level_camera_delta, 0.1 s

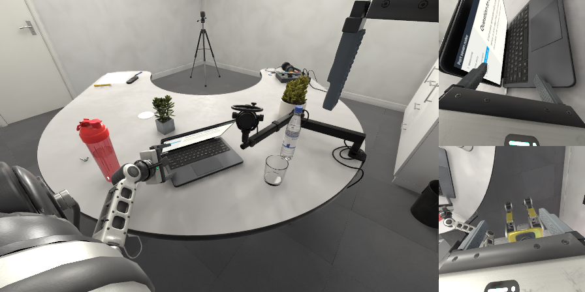R 169 88 163, 0 100 0, 77 0 -64, 110. L -188 498 563, 36 43 83, 16 85 -50, 100. Camera 571, 0 61 79, 100 0 0

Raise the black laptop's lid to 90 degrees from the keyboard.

R500500501500500500500 L501502504498500498510
